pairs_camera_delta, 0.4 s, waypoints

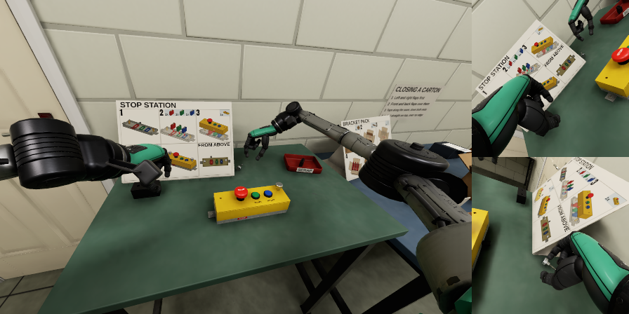R 67 -5 627, -22 91 35, -96 -28 11, 14, tips 15 26 125, 15 68 125, 6 43 74, -10 40 66, -21 39 60. L -184 58 392, -4 68 73, -21 71 -67, 16, tips 15 -25 124, 15 -69 125, 6 -44 74, -10 -40 66, -21 -39 60. Base. Camera 1296, 5 -85 -53

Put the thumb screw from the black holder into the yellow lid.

R: position x=-26 y=+1 z=+46 rotation rx=-2.8 ry=+9.5 rz=+6.6 grip=-14 thumb thumb_x=+1 thumb_y=+9 thumb_z=-2 index index_x=+1 index_y=-9 index_z=-2 middle middle_x=+0 middle_y=+0 middle_z=+0 ring ring_x=+0 ring_y=+0 ring_z=-1 little little_x=+0 little_y=+0 little_z=-2 | L: position x=-1 y=+0 z=+0 rotation rx=+0.1 ry=+0.7 rz=+0.4 grip=+1 thumb thumb_x=+0 thumb_y=+0 thumb_z=+0 index index_x=-1 index_y=+0 index_z=+0 middle middle_x=+0 middle_y=+0 middle_z=-1 ring ring_x=+0 ring_y=+0 ring_z=+0 little little_x=+1 little_y=+0 little_z=+0 | base forward=+0 left=+0 turn_left=+0.0
